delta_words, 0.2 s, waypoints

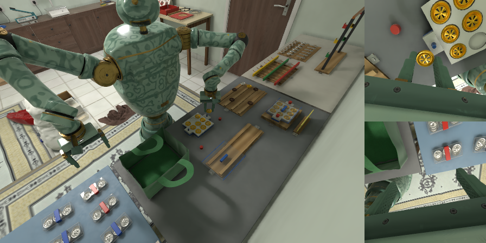R -367 526 343, 0 100 0, -73 0 -68, 110. L 120 689 735, 0 100 0, -100 0 3, 33. Base. Camera 741, -4 73 68, 100 6 0

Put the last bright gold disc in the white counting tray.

R near 1 tipaway 0 L left 83 near 36 tipaway 0 close 3 B500500500
